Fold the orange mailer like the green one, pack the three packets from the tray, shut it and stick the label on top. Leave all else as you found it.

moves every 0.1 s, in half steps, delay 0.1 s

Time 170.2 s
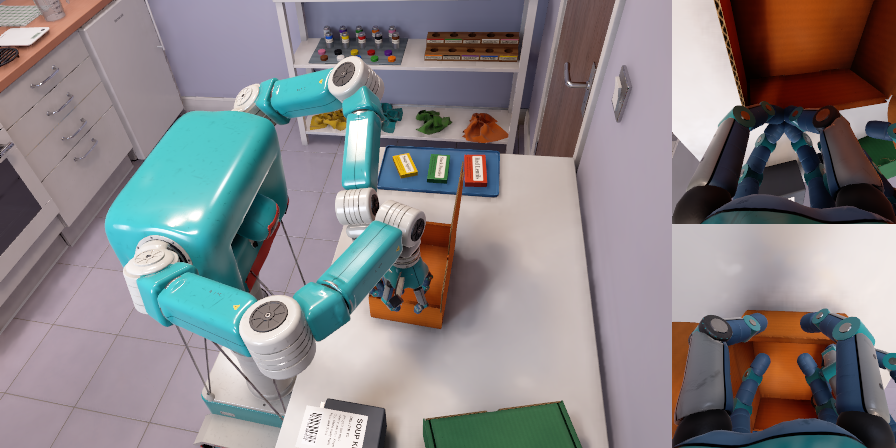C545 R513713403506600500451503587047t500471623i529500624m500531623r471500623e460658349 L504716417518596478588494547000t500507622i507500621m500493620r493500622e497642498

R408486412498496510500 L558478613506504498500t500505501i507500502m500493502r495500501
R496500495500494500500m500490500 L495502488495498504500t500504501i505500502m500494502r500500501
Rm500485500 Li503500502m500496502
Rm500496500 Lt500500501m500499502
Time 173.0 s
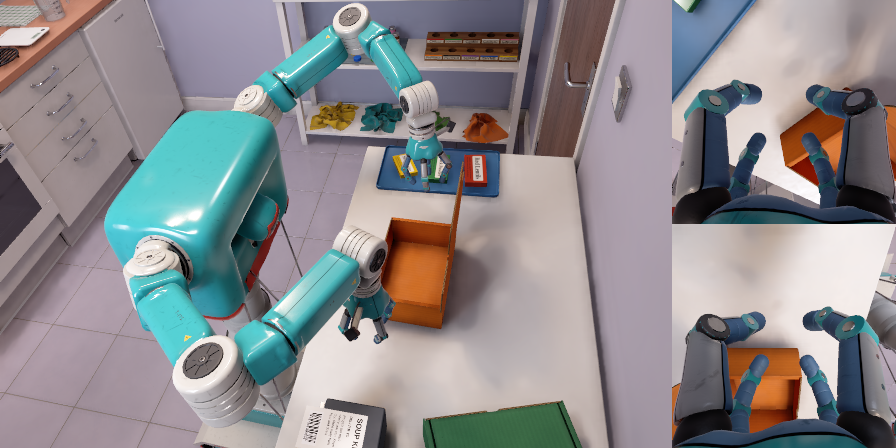C545 R496710387500600500451500587048t500470623i531500623m500531623r470500623e446657335 L539712496509599489597489481057t500535623i535500623m500464623r465500623e498647564

L537502535504522499500t500506500i506500500m500494500r494500500
L535502533506522501500
L535502533506522501500t500505500i506500500m500494500r494500500
L535502533506520501500
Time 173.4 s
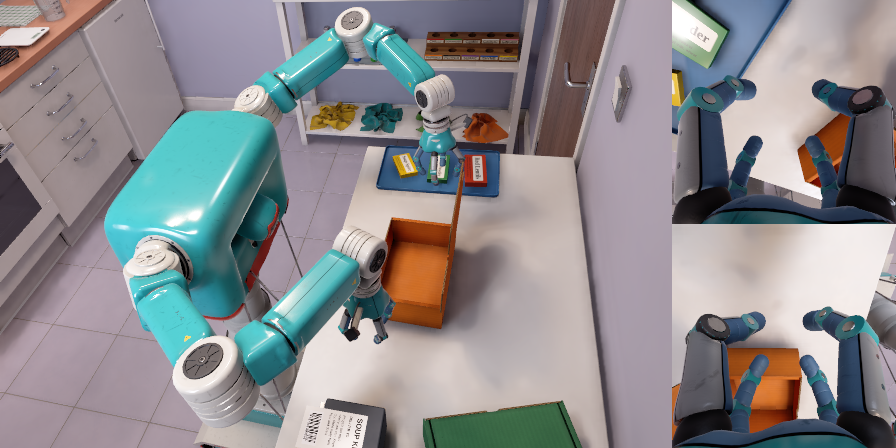C545 R496710387500600500451500587048t500470623i531500623m500531623r470500623e446657335 L547713504507599491593491465069t500541623i541500623m500459623r459500623e499649565

L535502533504520499500t500505500i506500500m500494500r494500500
L535502533503522500500t500504500
L535502533504522502500t500506500i506500500m500494500r494500500
L535502533506522501500
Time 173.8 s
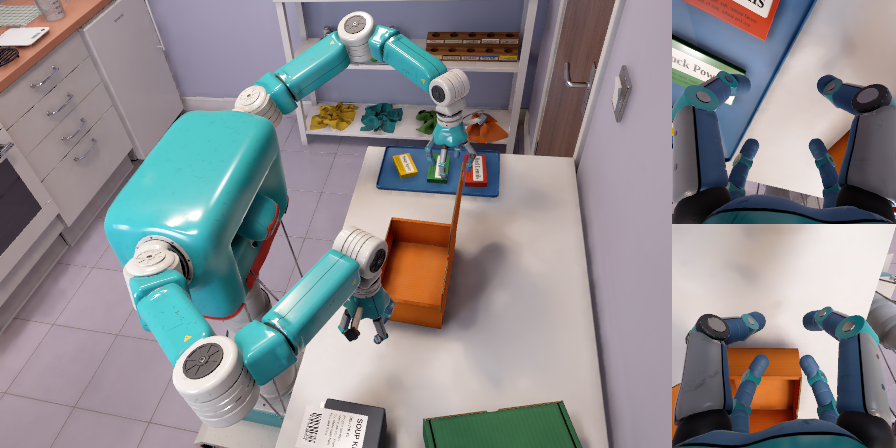C545 R496710387500600500451500587048t500470623i531500623m500531623r470500623e446657335 L555714511505600493586492450079t500546623i547500623m500453623r453500624e500652564

L535502533506522501500t500506500i506500500m500494500r494500500
L537502535504522502500
L535502533504522502500t500506500i506500500m500494500r494500500
L535502533504522502500
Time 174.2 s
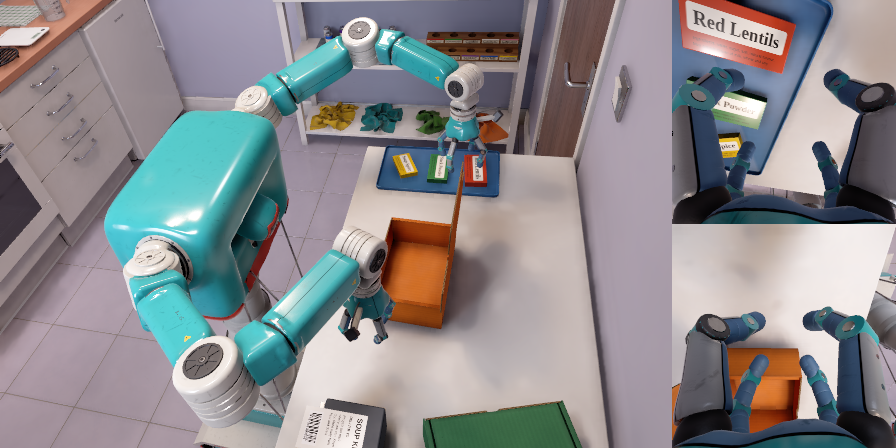C545 R496710387500600500451500587048t500470623i531500623m500531623r470500623e446657335 L563715518502600496577496436091t500553623i552500623m500448624r448500624e503655562

L535502533504522502500t500505500i506500500m500494500r494500500
L537502535504522502500
L534500531503520500500t500504500i505500500m500495500r495500500
L529500528503518500500
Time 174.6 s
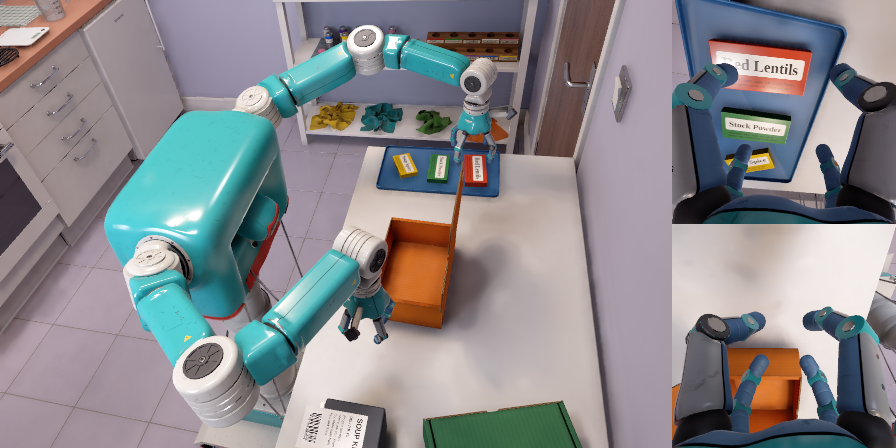C545 R496710387500600500451500587048t500470623i531500623m500531623r470500623e446657335 L570716525500600498567499426101t500557624i558500624m500442624r442500624e505658558

L519500520503514500500
hold
L501498502
hold
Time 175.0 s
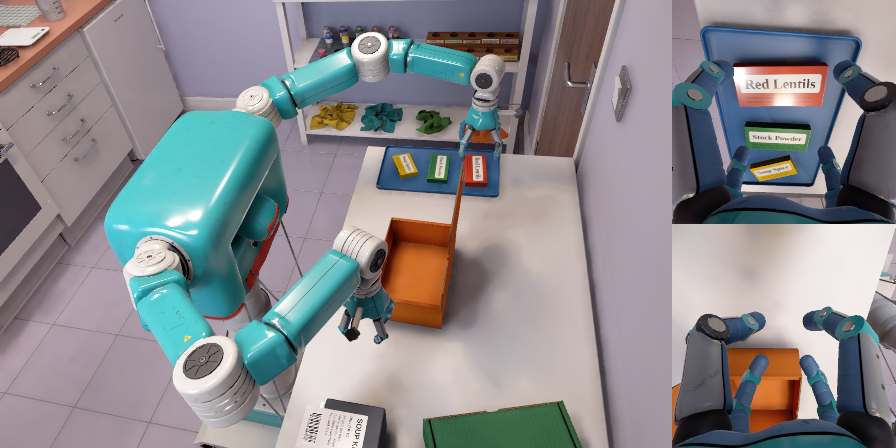C545 R496710387500600500451500587048t500470623i531500623m500531623r470500623e446657335 L575717529500600500559500419107t500560624i560500624m500439624r440500624e507661555

hold
hold
hold
R496496501
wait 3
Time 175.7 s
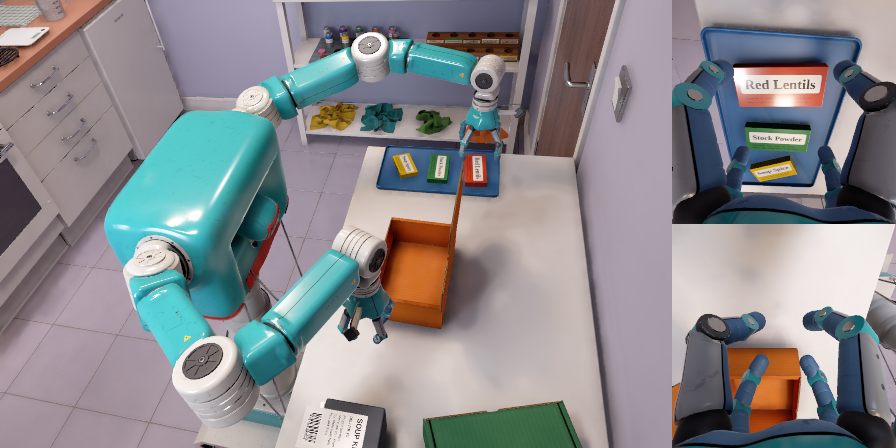C545 R496710387500600500451500587048t500470623i531500623m500531623r470500623e446657335 L575717529500600500559500420107t500560624i560500624m500439624r440500624e507661555

R512498537503500497500t500503499i496500499m500496499r504500499e525496521
R526500575503500495500t500510496i485500495m500485495r514500495e549496540
R532502591503500495500t500504500i496500500m500496500r504500500e558500551
R532504591506500495500t500509497i487500495m500487495r513500495e556502555
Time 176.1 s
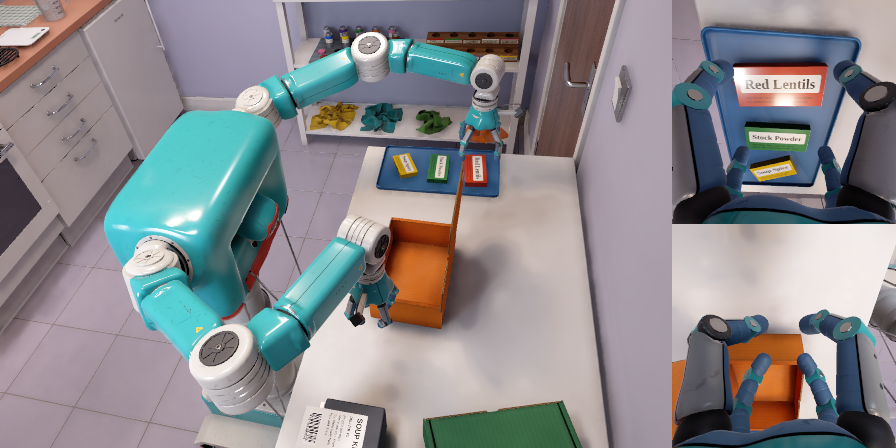C545 R500710400503600502451499587033t500476621i522500621m500522621r478500621e454657342 L575717529500600500559500420107t500560624i560500624m500439624r440500624e507661555

R531502587508500494500t500499502i501500502m500501502r498500502e552508553
R532502588506500492500t500502502i499500502m500499502r501500502e552510559
R532504588505500493500t500500502i501500503m500501503r499500503e547504562
R532504588506500495500t500504500i498500501m500498501r502500501
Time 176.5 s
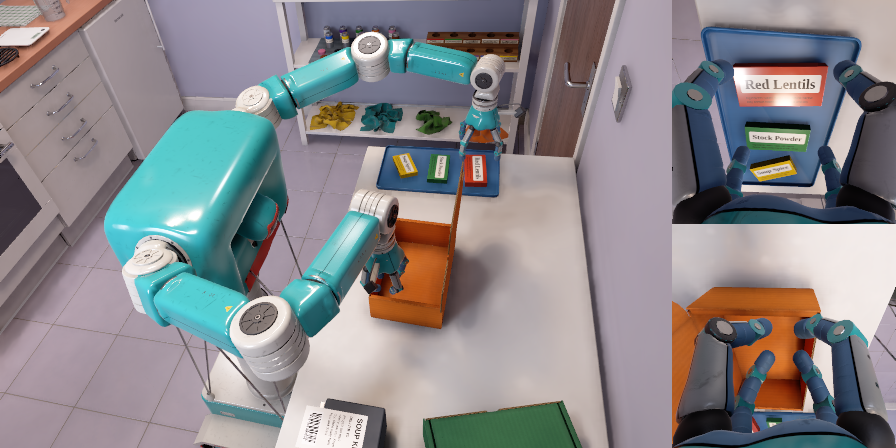C545 R508712419507600507451497587031t500478623i521500623m500522623r478500623e465658355 L574717529500600500559500420107t500560624i560500624m500439624r440500624e507661555

R531502587508500494500t500506500i495500500m500495500r504500500
R532504585508500494500i495500500m500495500r505500500
R534506584507500496500t500505500i495500500m500495500
R536508584509500498500t500505500i495500500m500495500r505500500
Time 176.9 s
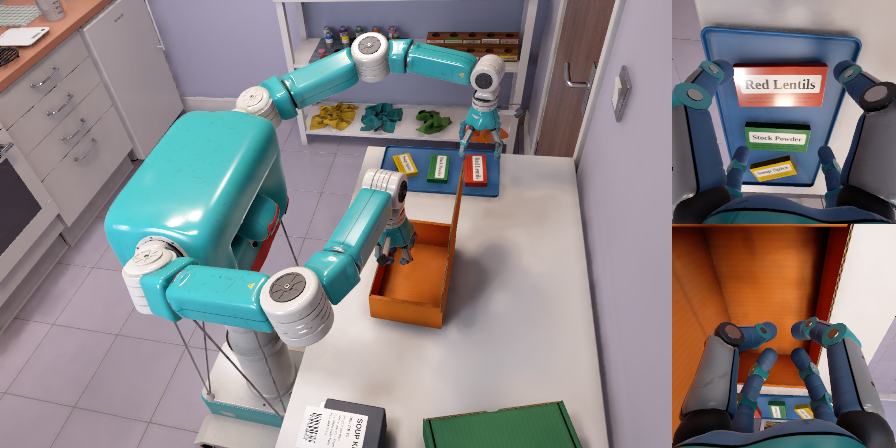C545 R515713438510599512451494587020t500484623i517500623m500517623r483500623e473660370 L574717529500600500559500420107t500560624i560500624m500439624r440500624e507661555

R538512580512500498500t500505500i495500500m500495500r505500500
R540514579513500497500t500505500i495500500m500495500r505500500e522516570
R539514577512500498500t500505500i494500500m500495500r505500500
R537514576512500498500t500505500i494500500m500494500r505500500
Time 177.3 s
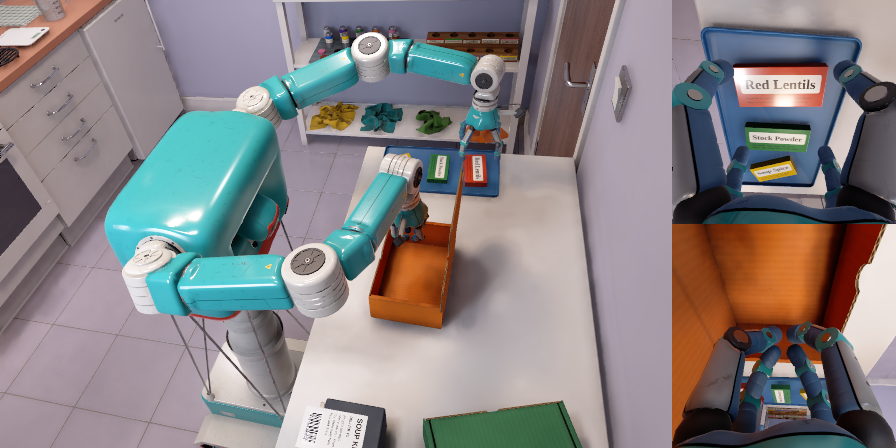C545 R524716456510597520451487586009t500490623i511500624m500512624r488500623e478664385 L575717529500600500559500420107t500560624i560500624m500439624r440500624e507661555

R530520564510498499500t500505500i494500500m500494500r505500500
R522520545507498499500t500505500i494500500m500494500r506500500
R509512524t500505499i494500499m500494499r506500499
Rt500505497i492500496m500492496r507500496
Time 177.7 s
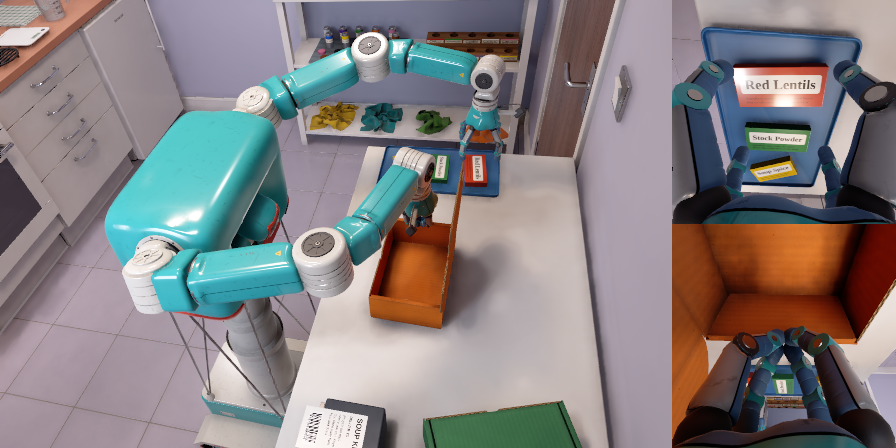C545 R529721466510596526450483585001t500493624i508500625m500508625r492500625e479669396 L575717529500600500559500420107t500560624i560500624m500439624r440500624e507661555

Rt500506497i490500495m500491495r508500496
Rt500506497
hold
R499502498m500492496
R499508498
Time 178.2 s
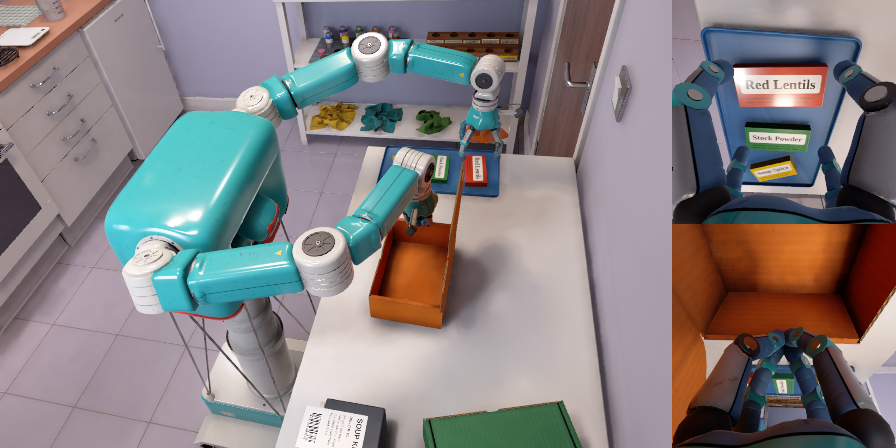C545 R529721466511596526450483585000t500494624i507500625m500507624r492500624e479669396 L575717529500600500559500420107t500560624i560500624m500439624r440500624e507661555

R499510498i491500495
R497510500t500505497
R497512500i492500495m500493496
hold
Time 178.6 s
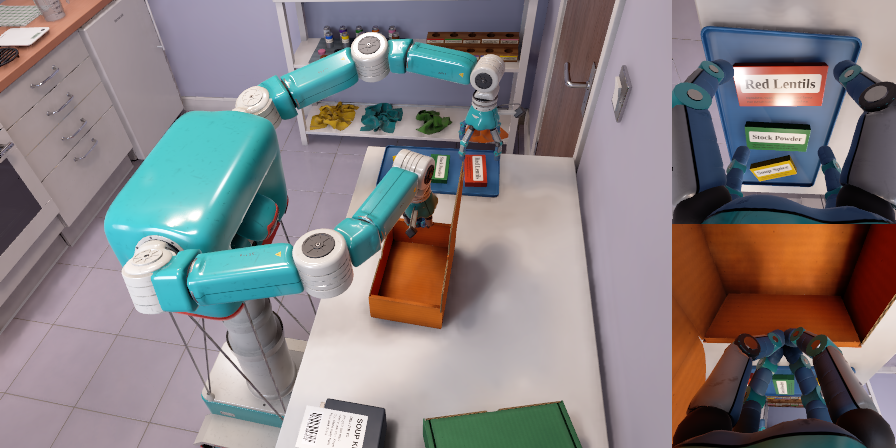C545 R529722466511596526450483585000t500494624i507500625m500506624r492500624e479670395 L574717529500600500559500420107t500560624i560500624m500439624r440500624e507661555

hold
Ri492500496
hold
R500516500
R498522501
R498528501t500504497m500494497r506500497
R500532500
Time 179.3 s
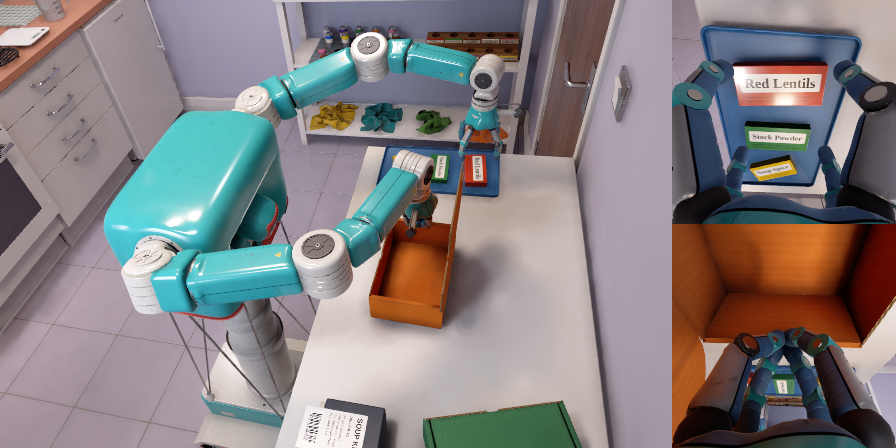C545 R529722466512596527450483585000t500494624i507500624m500506623r492500624e479670395 L574717529500600500559500420107t500560624i560500624m500439624r440500624e507661555

R498532501i493500496
Rr506500497
hold
hold
R498502501 L501528504
